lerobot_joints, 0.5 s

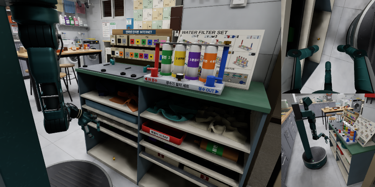R joints -44 -5 88 -59 -78 -103, 369 78 372, 17 -31 -93, -86 41 -30, 59, tips 0 -38 152, 33 19 153, -33 19 153. Torso joints 341. Base. Camera -303 -549 983, 86 37 -35, 40 -92 2
{"j1.pos": -43.6, "j2.pos": -5.2, "j3.pos": 88.4, "j4.pos": -59.2, "j5.pos": -77.7, "j6.pos": -102.9, "grip.pos": 40, "thumb_x.pos": 0.0, "thumb_y.pos": -38.3, "thumb_z.pos": 152.3, "index_x.pos": 32.8, "index_y.pos": 18.9, "index_z.pos": 152.5, "middle_x.pos": -32.7, "middle_y.pos": 18.9, "middle_z.pos": 152.6, "t1.pos": 341.2, "forward.pos": 0.0, "left.pos": 0.0, "turn_left.pos": 0.0}

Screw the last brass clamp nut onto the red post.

{"j1.pos": -43.5, "j2.pos": -5.4, "j3.pos": 89.4, "j4.pos": -59.0, "j5.pos": -78.2, "j6.pos": -103.7, "grip.pos": 41, "thumb_x.pos": 0.0, "thumb_y.pos": -38.5, "thumb_z.pos": 152.4, "index_x.pos": 32.9, "index_y.pos": 19.5, "index_z.pos": 152.6, "middle_x.pos": -32.8, "middle_y.pos": 19.5, "middle_z.pos": 152.6, "t1.pos": 290.0, "forward.pos": 0.0, "left.pos": 0.0, "turn_left.pos": 0.0}
